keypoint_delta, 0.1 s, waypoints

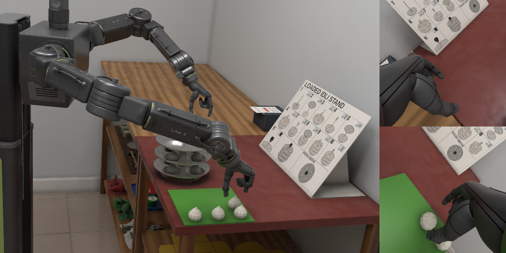R 192 644 1311, 0 100 0, 85 -1 52, 37, tips 13 5 105, 13 74 106, 5 37 62, -8 34 55, -17 33 50. L 97 598 1850, -3 97 -24, -100 0 10, 35, tips 13 -6 105, 13 -72 105, 5 -36 62, -8 -34 55, -18 -33 50. Base. Camera 703, 3 33 94, 100 -9 0

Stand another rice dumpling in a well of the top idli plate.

R500515500504500502496500498t500503500i500496500m500500500r500501499l500501500 L501500499506500500492500501t500495500i500506500m500500500r500500500l500500500 B500500500
